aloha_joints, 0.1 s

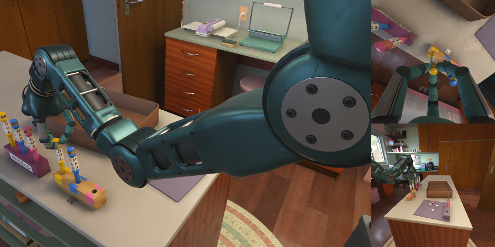R joints 22 43 80 8 -83 169, 609 -202 164, 0 0 -100, -98 17 0, 12, tips 0 -14 152, 13 8 152, -12 7 152. Torso joints 672. Base. Camera 158 244 614, 20 -80 -56, -96 -28 6
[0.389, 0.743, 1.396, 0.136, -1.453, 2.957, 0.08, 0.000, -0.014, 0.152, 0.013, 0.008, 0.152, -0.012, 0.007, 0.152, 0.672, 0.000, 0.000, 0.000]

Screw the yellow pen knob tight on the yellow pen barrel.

[0.389, 0.744, 1.398, 0.136, -1.455, 2.955, 0.08, 0.000, -0.015, 0.151, 0.014, 0.008, 0.152, -0.012, 0.007, 0.151, 0.672, 0.000, 0.000, 0.000]
